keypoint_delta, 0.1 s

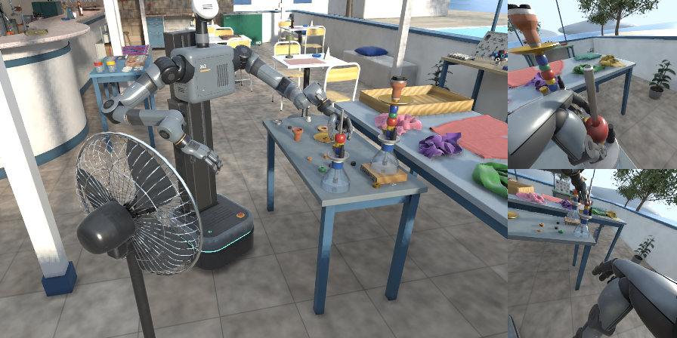R -211 660 1351, 12 94 33, 93 0 -36, 96, tips 17 -17 120, 30 110 121, 6 111 122, -18 111 119. L 352 557 1383, -1 87 -49, -100 -1 1, 33, tips 16 -12 123, 26 -79 125, 6 -44 66, -13 -42 59. Base. Camera 1492, -1 45 89, 100 1 0

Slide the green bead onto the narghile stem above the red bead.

R500500500t500500500i500500500m500500500r500500500 L500499500495501501504501501t500501500i500499500m500500506r500501505 B500500500
